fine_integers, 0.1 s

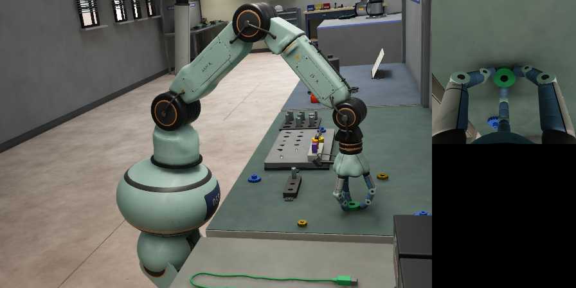R 494 -121 -2, -1 0 -100, 64 77 0, 37, tips 0 -26 146, 23 13 146, -24 14 146. Base. Camera 515 -1375 572, -28 92 -29, 96 26 -11
49425,-12058,-214,-10649,-29463,17,3734,0,-2567,14604,2315,1340,14618,-2400,1361,14589,0,0,0

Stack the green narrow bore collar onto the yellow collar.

49296,-11576,1186,-10648,-29459,19,2234,0,-1712,14271,1212,710,14189,-1477,907,14206,-4,-6,0
